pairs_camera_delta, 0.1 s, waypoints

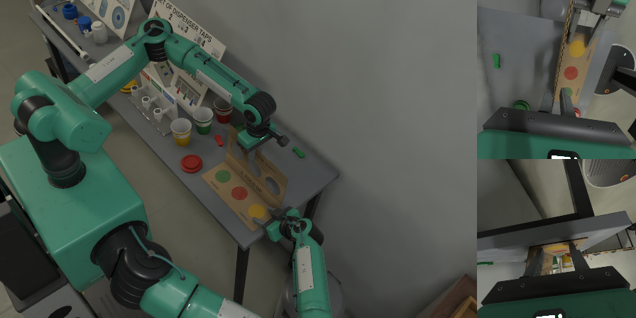R 79 178 1344, -53 -15 84, -78 48 -40, 51. L 49 -11 1305, -3 60 80, -77 49 -40, 15. Base. Camera 1189, 4 -61 -79

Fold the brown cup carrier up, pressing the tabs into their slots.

R: position x=-1 y=+6 z=+6 rotation rx=-0.9 ry=+1.2 rz=-0.2 | L: position x=-4 y=+4 z=-2 rotation rx=+2.7 ry=+2.6 rz=-1.8 grip=-1 | base forward=+0 left=+0 turn_left=+0.0
